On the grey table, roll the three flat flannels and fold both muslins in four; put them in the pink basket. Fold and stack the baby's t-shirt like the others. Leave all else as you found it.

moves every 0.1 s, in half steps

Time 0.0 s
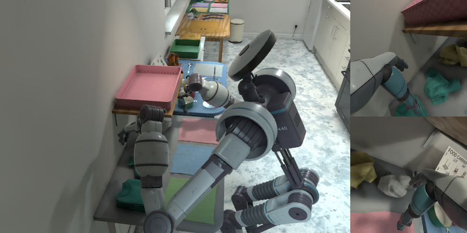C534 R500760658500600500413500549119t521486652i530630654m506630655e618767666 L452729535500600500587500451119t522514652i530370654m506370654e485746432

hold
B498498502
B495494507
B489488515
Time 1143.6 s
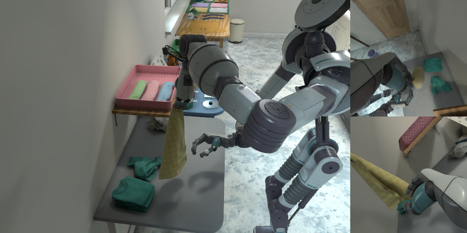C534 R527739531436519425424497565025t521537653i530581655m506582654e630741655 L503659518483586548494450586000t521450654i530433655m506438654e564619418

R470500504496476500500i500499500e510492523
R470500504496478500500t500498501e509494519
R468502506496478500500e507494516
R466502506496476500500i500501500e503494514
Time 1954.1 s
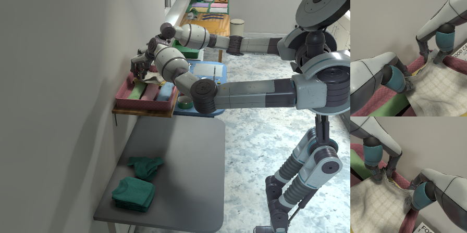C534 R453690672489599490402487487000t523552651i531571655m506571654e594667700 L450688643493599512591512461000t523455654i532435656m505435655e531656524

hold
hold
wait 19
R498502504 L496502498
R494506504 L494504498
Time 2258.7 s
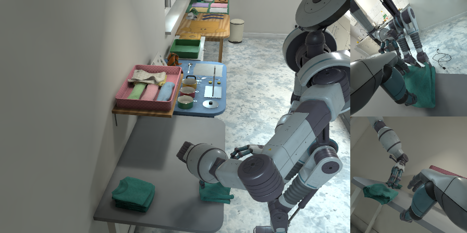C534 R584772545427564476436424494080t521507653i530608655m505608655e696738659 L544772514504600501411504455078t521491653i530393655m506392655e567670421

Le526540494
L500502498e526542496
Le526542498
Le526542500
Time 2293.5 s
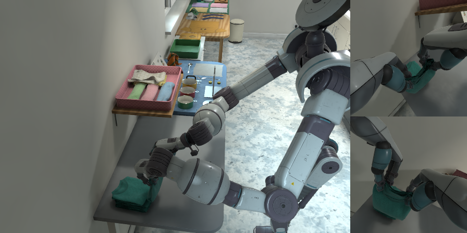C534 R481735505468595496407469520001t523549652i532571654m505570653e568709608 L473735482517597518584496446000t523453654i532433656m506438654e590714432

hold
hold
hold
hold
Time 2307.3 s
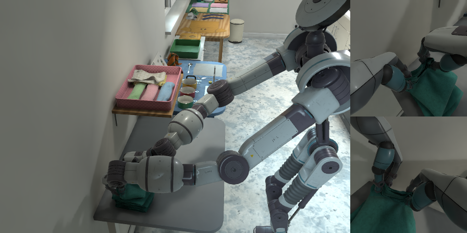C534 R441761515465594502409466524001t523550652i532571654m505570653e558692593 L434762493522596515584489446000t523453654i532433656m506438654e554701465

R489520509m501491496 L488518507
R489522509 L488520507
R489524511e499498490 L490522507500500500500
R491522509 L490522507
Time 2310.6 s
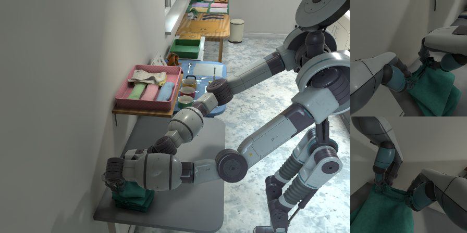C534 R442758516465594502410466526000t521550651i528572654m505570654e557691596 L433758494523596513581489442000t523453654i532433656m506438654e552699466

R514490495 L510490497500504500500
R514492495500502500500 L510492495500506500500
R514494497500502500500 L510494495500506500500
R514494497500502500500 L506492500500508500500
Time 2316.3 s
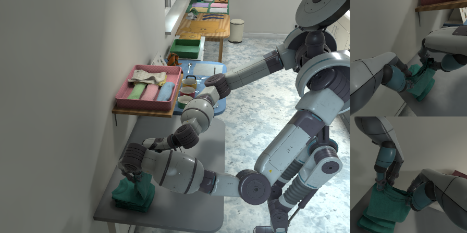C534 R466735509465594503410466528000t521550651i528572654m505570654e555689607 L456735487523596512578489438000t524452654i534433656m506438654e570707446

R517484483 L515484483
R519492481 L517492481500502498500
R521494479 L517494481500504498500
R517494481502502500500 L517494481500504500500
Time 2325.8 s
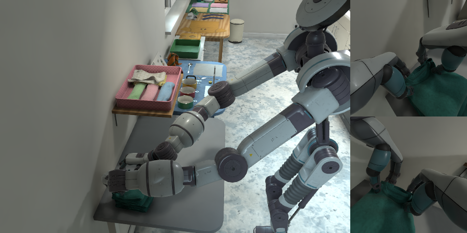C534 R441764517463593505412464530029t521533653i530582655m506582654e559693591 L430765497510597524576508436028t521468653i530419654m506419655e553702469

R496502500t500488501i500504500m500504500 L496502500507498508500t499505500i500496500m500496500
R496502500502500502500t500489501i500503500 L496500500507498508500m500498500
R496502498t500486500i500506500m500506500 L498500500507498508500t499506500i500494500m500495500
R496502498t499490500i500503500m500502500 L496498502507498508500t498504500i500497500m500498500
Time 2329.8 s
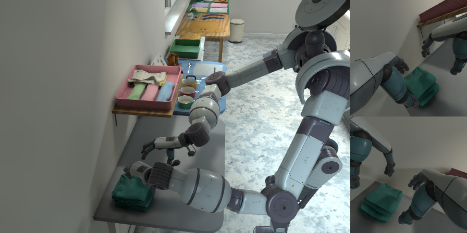C534 R478739515461592501410462519102t521497654i530620655m505619655e558693620 L465738484493595530579524444101t521503653i530380655m506381655e594721438

R567494515500492500500t500490499i500508500m500510500e509506543 L561492482500496504500t500511499i500492500m500490500
R564496520502492500500t500491498i500505500m500509500e509502545 L559494484500496504500t500509498i500495500m500491500
R562498522502492500500i500505499e511502545 L555494486500496504500i500495499
R562500524500492498500e513506545 L555496488500494502500
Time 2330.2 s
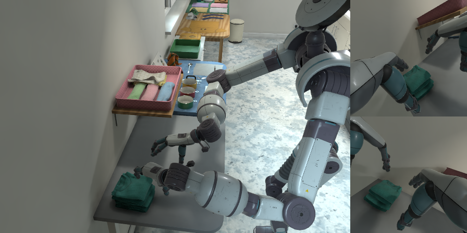C534 R491738519461592499409461514119t521487652i530628654m505629655e560694629 L477736480488595530580526447119t521513652i530372654m505371655e607724432

R562500524500492498500e513506545 L557498488498494502500
R562498524500492500500e515506545 L557496488498496504500
R562498524502492500500e515504543 L555494488500496504500
R562500526502492500500e517504543 L557498490500494502500
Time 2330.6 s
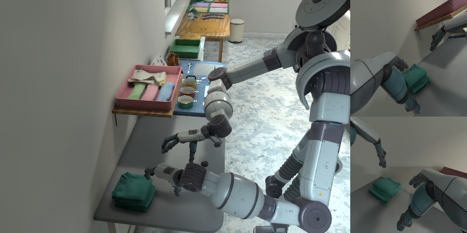C534 R504737524461592497408461509119t521486652i530629654m505630655e563695638 L488735478485595529582528450119t521513652i530371654m505370655e620726428

R562502528500492500500e517504543 L557500490500494502500
R562500528500492500500 L555496490498496504500
R560502532500492498500 L556498492498496504500
R559502538502492500500 L556500494500496504500
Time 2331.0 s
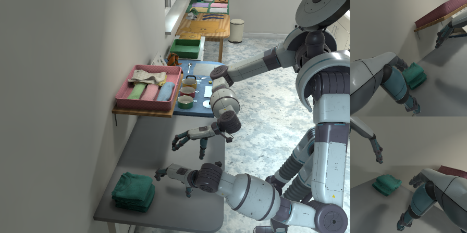C534 R516737530461592494408461503119t521486652i530629654m505630655e567696648 L500735476481594527583531453119t521513652i530371654m505370655e634727426

R557502542500492500500e524496554 L556502496500496504500
R557504546500492500500e524492556 L556504496500496504500
R555506548500492500500e528494560 L556506496500494502500
R556506550502492500500e534496562 L556508498500496502500
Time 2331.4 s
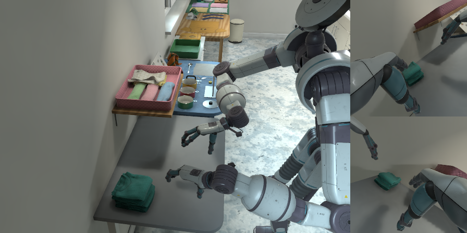C534 R528738540460591492408460498119t521486652i530629654m505630655e573695660 L511736475477594527584533456119t521513652i530371654m505370655e648729427

R558506552502492500500e536494562 L554504498500496504500
R556506552500492500500e538492562 L554504498500496504500
R558508552500494500500e540494563 L556508498500496502500
R556506552500494500500e542490561 L554504498498496504500
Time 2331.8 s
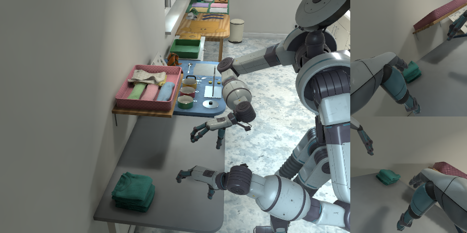C534 R540739550460591490409459493119t521486652i530629654m505630655e581694672 L522736475473593526584536459119t521514652i530371654m505370655e661730430

R553504548500492500500e542488557 L550504499498496504500
R534506532e529492538 L534506500
L514502499
hold
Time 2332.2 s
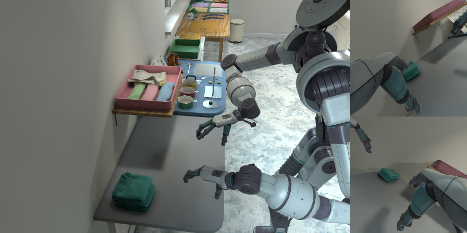C534 R546739556460591488409459490119t521486652i530629654m505630655e587693681 L528737475471592525584537460119t521514652i530371654m505370655e671730432

hold
hold
hold
R502498502
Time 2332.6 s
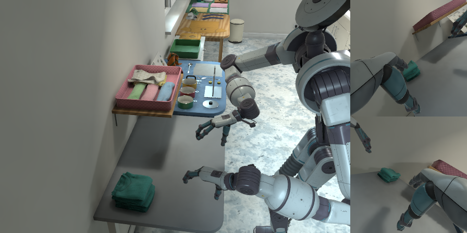C534 R546740556460591489409459490119t521486652i530629654m505630655e586692680 L528737474472593525584537460119t521514652i530371654m505370655e670730432

L500500502
hold
hold
R500500502
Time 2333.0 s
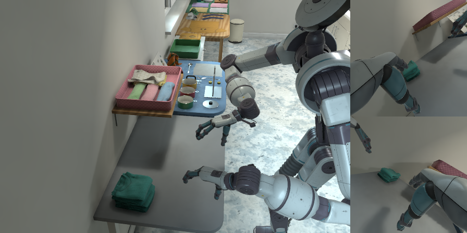C534 R545739556460591489409459490119t521486652i530629654m505630655e587692680 L527737475472593525584537460119t521514652i530371654m505370655e670730432

hold
hold
hold
L500500500
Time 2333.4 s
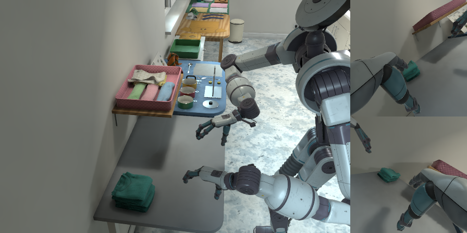C534 R546739556460591489409459490119t521486652i530629654m505630655e587692681 L527737475472593525584537460119t521514652i530371654m505370655e670730432

hold
hold
hold
hold
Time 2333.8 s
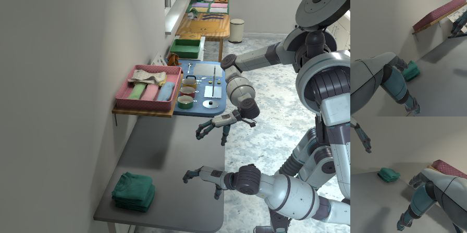C534 R546739556460591489409459490119t521486652i530629654m505630655e587692681 L528737475472593525584537460119t521514652i530371654m505370655e670730432

hold
hold
hold
hold
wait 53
done
